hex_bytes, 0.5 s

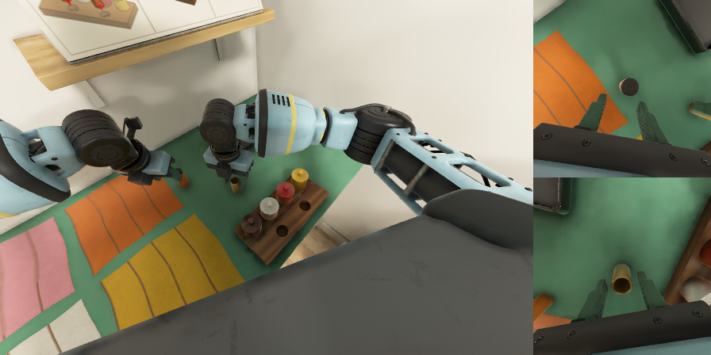R -93 433 295, 0 100 0, 96 0 -28, 49. L -274 399 289, 2 95 31, 100 0 -5, 49. Base. Head -19 54. Camera 480, 0 81 58, 100 0 0

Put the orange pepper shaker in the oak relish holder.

802802808800800800AAC8008008008008008008EC800800800800800
